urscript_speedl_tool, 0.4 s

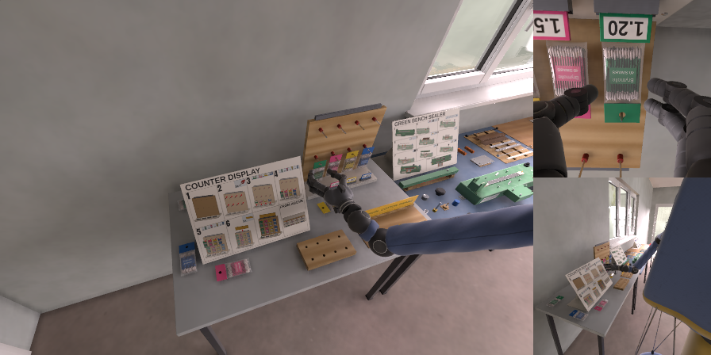R 225 695 718, -32 6 94, -95 -3 -32, 63, tips 0 -43 176, 15 42 178, -15 42 178. Base. Camera 1596, 0 70 71, 100 0 0

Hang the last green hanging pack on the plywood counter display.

speedl(in_tool([-0.041, 0.002, -0.022, -0.02, -0.04, -0.02]), a=5)
rq_move(200)
set_thumb([0.000, 0.027, 0.000])
set_index([0.000, -0.025, 0.000])
set_middle([0.000, -0.025, 0.000])
set_base([0.000, 0.000, 0.000])
